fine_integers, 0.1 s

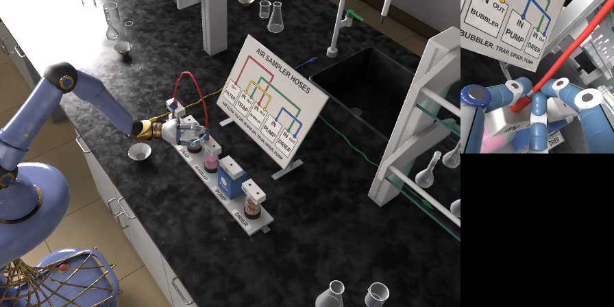R 692 -167 1004, 77 -63 -3, -61 -75 24, 7, tips 0 -15 146, 10 7 148, -6 6 146. Base. Camera 111 -1092 2152, 39 52 -76, 80 -60 0
69233,-16694,100410,18461,-4135,16395,749,0,-1497,14609,953,715,14806,-617,564,14636,0,0,0

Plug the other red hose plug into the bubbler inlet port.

69084,-16565,100468,18612,-4076,16271,644,0,-508,14111,713,432,14705,-2062,-310,14890,2,1,1
